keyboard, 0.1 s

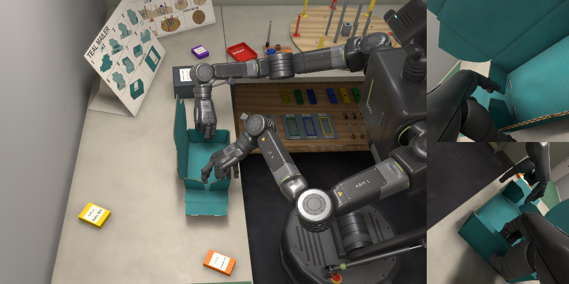R 7 1123 1021, -5 99 -11, 21 -10 -97, 6, tips 13 38 122, 20 61 124, 2 57 123, -11 43 56, -22 42 51. L 50 1103 822, -5 98 -20, 97 10 22, 88, tips 15 5 124, 24 -96 127, 6 -99 126, -10 -40 64, -22 -39 58. Base. Camera 1922, 2 75 66, 100 -2 0

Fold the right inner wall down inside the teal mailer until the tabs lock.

R> x5 thumb -1 -9 3 index -1 6 2 middle -2 4 2 L> r10 s1 e1 l1 z2 thumb 0 2 1 index 0 -2 0 middle 0 -2 0
